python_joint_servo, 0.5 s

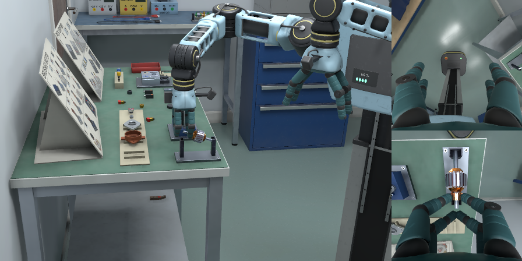R joints 39 96 -47 111 -89 81 152, 380 -453 84, 0 0 -100, 71 71 0, 11, tips 18 -14 130, 19 13 130, -19 5 127, -19 -6 127. L joints 106 6 -80 84 -75 103 -9, 409 -52 272, 0 0 -100, 0 -100 0, 112, tips 19 66 131, 19 -66 131, -19 -66 131, -19 66 131. Torso joints 746. Base. Camera 1414 357 657, -74 -55 -40, -60 80 2
right.servo_j([0.678, 1.672, -0.815, 1.940, -1.552, 1.413, 2.658])
right.gripper.move(0.011)
right.move_thumb(0.018, -0.014, 0.130)
right.move_index(0.019, 0.013, 0.130)
right.move_middle(-0.019, 0.005, 0.127)
right.move_ring(-0.019, -0.006, 0.127)
left.servo_j([1.857, 0.105, -1.391, 1.463, -1.303, 1.803, -0.156])
left.gripper.move(0.112)
left.move_thumb(0.019, 0.066, 0.131)
left.move_index(0.019, -0.066, 0.131)
left.move_middle(-0.019, -0.066, 0.131)
left.move_ring(-0.019, 0.066, 0.131)
torso.move(0.746)
base.move(0.000, 0.000, 0.000)

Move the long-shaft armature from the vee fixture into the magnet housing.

right.servo_j([0.725, 1.778, -0.777, 2.086, -1.460, 1.459, 2.726])
right.gripper.move(0.000)
right.move_thumb(0.018, -0.001, 0.125)
right.move_index(0.019, -0.008, 0.120)
right.move_middle(-0.019, -0.007, 0.121)
right.move_ring(-0.019, 0.006, 0.121)
left.servo_j([1.857, 0.106, -1.391, 1.464, -1.303, 1.802, -0.156])
